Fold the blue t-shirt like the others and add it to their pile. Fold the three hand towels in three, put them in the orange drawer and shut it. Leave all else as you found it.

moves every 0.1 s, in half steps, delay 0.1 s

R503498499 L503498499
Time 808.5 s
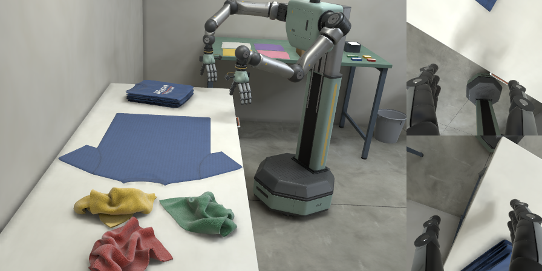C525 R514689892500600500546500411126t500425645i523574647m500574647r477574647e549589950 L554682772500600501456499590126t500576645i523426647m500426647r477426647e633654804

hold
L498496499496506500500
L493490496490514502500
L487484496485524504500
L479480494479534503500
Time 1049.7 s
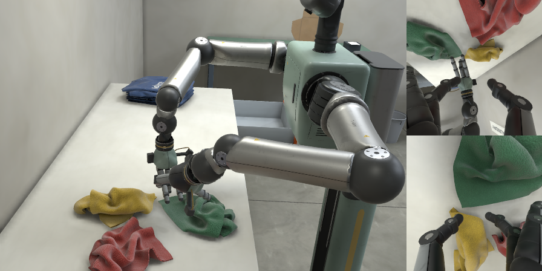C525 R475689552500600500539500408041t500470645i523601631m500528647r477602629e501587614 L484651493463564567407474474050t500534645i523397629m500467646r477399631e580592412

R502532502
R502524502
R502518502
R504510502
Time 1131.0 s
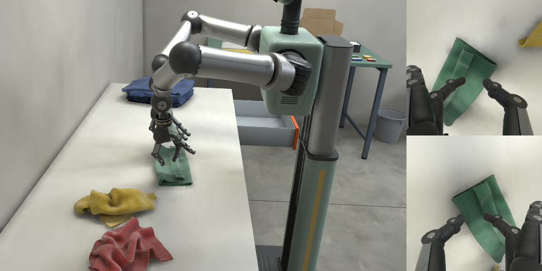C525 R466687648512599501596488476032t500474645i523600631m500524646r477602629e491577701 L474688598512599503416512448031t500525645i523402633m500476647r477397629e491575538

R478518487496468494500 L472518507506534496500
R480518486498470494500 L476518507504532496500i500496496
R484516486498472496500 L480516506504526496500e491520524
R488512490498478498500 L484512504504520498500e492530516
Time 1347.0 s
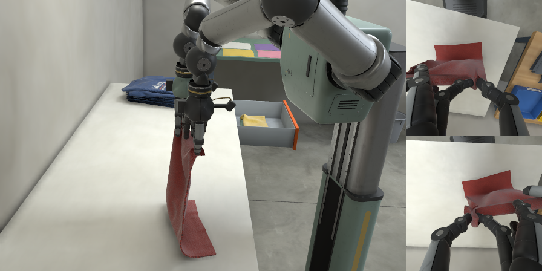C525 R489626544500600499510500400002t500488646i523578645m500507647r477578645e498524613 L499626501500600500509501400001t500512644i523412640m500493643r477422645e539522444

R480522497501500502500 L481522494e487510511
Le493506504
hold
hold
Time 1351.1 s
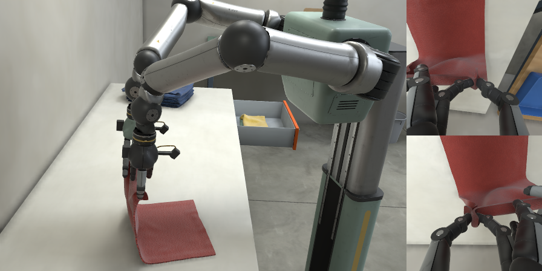C525 R450658533492600497511498401002t500488646i523578645m500507647r477578645e489549593 L460658491492600499510500401001t500512644i523412640m500493643r477422645e521549455

R452546493501500506500e495558470 L455546483497500505500e482550527
R455546492499500506500e497560470 L456544486498500508500e484550525
R462542495499500506500e501550469 L462540487e487552520
R468534497e503542470 L468536486497500505500e488550526
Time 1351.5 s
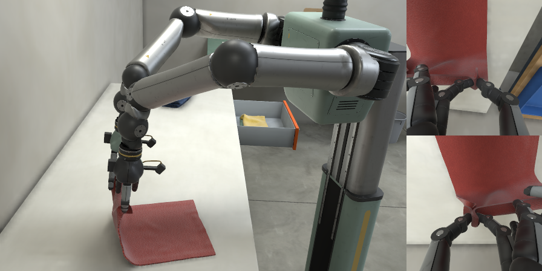C525 R441667531489599496511498401002t500488646i523578645m500507647r477578645e488558589 L452667489489599498510499401001t500512644i523412640m500493643r477422645e519556458

R476524497501500504500e504538472 L478526489
R484518500501500504500e501530480 L485518492
R491510502e503522486 L493510494
hold
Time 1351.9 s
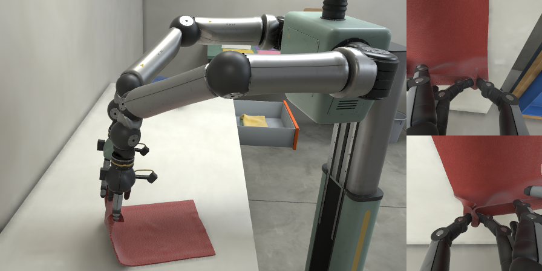C525 R436672530487599496511498401002t500488646i523578645m500507647r477578645e488564585 L447672488487599497510499400001t500512644i523412640m500493643r477422645e517563462

R501500504
hold
hold
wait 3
R507506506 L509506498
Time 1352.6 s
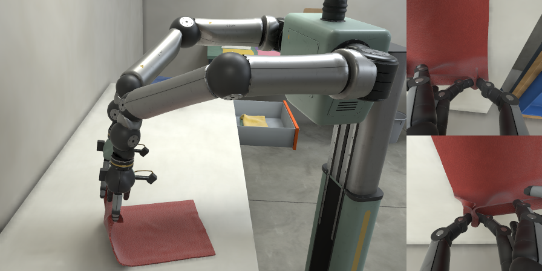C525 R436672530487599496511498401002t500488646i523578645m500507647r477578645e488565584 L447672488487599497510499400001t500512644i523412640m500493643r477422645e517564462

R515514508502500499500 L515516499500498500500
R522526511503500497500 L522526501500498498500
R528534513501500496500 L530532503499500496500
R534538514501500496500 L536538506499500496500
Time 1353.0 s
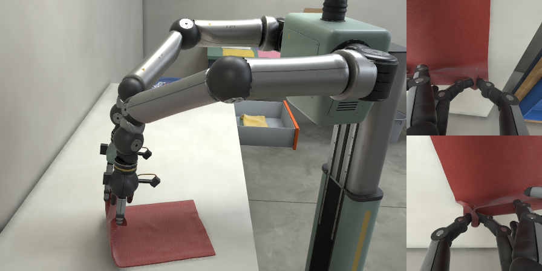C525 R440676531489599497511498401002t500488646i523578645m500507647r477578645e488566585 L450676489488599498511499401001t500512644i523412640m500493643r477422645e517565461

R536536514503500495500 L536540506501500496500
R536538514503500495500 L536538504501500494500
R536538512503500495500 L538538505502500492500
R536538512504500493500 L538538505499500494500
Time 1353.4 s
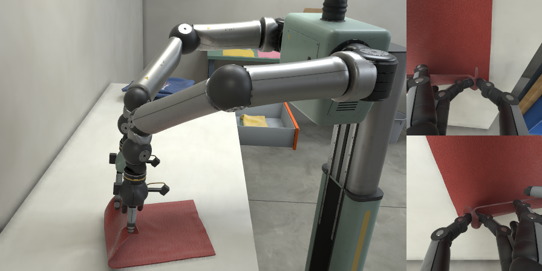C525 R448685533493600498511498401002t500488646i523578645m500507647r477578645e488572587 L458685491493600499510500400001t500512644i523412640m500493643r477422645e518571459

R536538514504500493500 L538538505499500494500
R536536514503500495500 L538536505501498494500e499522506
R536534514501500494500 L536534506501498494500
R528526511501500494500 L528528502501500494500
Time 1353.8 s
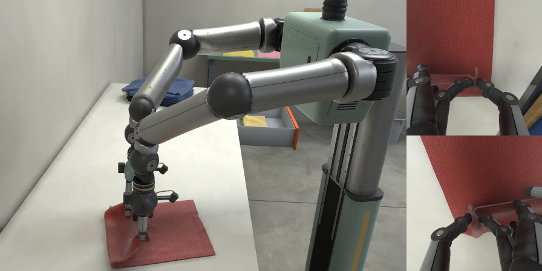C525 R455692534498600499511499401002t500488646i523578645m500507647r477578645e488575588 L465692493498600500511500401001t500512644i523412640m500493643r477422645e518574459

R521520509 L520520501
R509508506502500499500 L511510498
L507504497498500500500
R503500505
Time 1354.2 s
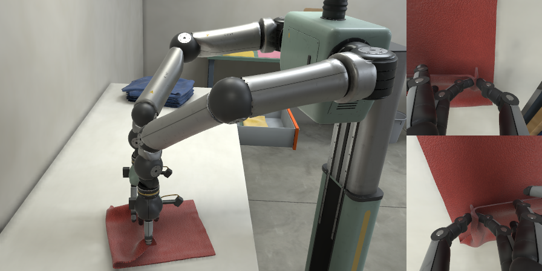C525 R458695535500600499510499401002t500488646i523578645m500507647r477578645e488578588 L468695494500600501510501401001t500512644i523412640m500493643r477422645e518576459

hold
R503502505
R505506505 L505506497
R507512504 L507512497
